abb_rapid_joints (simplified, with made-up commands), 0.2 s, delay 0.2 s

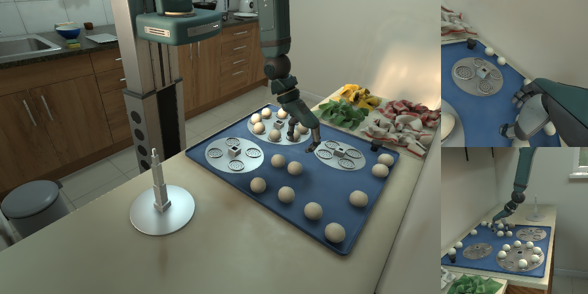R joints 13 58 107 -22 5, 599 -103 69, 1 5 -100, 96 -29 0, 49, tips 15 15 124, 22 79 126, 4 79 125. Torso joints 827. Base. Camera 701 -770 494, -40 70 -59, 85 52 3
MoveAbsJ [12.7,57.8,107.4,-22.1,5.1], v10, fine, tool0;
g_MoveTo 48.7;
Set_thumb [15.0,15.0,124.1];
Set_index [21.5,78.9,125.6];
Set_middle [4.0,78.6,125.4];
Set_torso [827.0];
Set_base [0.0,0.0,0.0];

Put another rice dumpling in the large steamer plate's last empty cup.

MoveAbsJ [22.0,60.8,97.9,-15.7,1.7], v300, fine, tool0;
g_MoveTo 49.3;
Set_thumb [15.1,15.0,124.1];
Set_index [21.5,79.1,125.6];
